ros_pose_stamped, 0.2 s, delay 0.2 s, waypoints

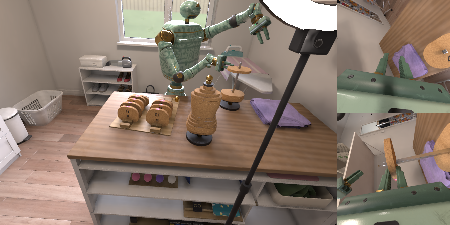R 546 -12 1085, 99 -11 1, 1 0 -100, 15. L 696 19 1286, 66 -27 -70, -71 7 -70, 29. Base. Camera 1149 -1144 1443, -62 57 -53, 66 75 5
right_pose: {position: {x: 0.5462, y: -0.0119, z: 1.0851}, orientation: {x: -0.469, y: 0.526, z: -0.528, w: 0.474}}
right_gripper: {position: 0.0150}
left_pose: {position: {x: 0.6962, y: 0.0187, z: 1.2859}, orientation: {x: -0.588, y: 0.709, z: -0.344, w: 0.183}}
left_gripper: {position: 0.0288}
base: {forward: 0.0000, left: 0.0000, turn_left: 0.000}

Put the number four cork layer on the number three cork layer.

right_pose: {position: {x: 0.5469, y: -0.0114, z: 1.0375}, orientation: {x: -0.471, y: 0.526, z: -0.526, w: 0.474}}
right_gripper: {position: 0.0074}
left_pose: {position: {x: 0.6966, y: 0.0186, z: 1.2857}, orientation: {x: -0.588, y: 0.709, z: -0.343, w: 0.183}}
base: {forward: 0.0002, left: 0.0001, turn_left: 0.000}
